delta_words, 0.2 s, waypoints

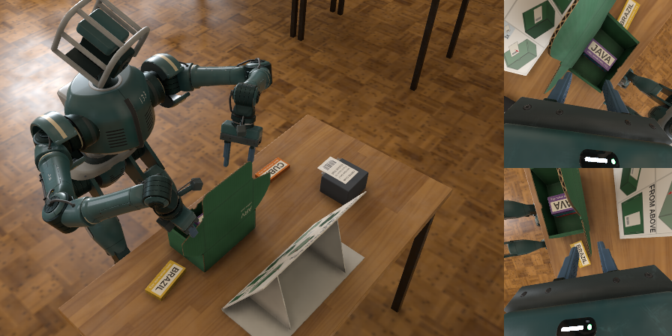R -166 1081 888, 22 94 27, 77 0 -64, 35. L -39 1080 1125, -12 93 -36, -96 -1 29, 58. Base. Camera 1331, 0 70 72, 100 0 0

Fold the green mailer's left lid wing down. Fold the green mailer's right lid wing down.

R down 1 tipaway 0 L right 35 up 2 away 6 tipaway 1 cw 11 tipright 1 close 22 B500500500
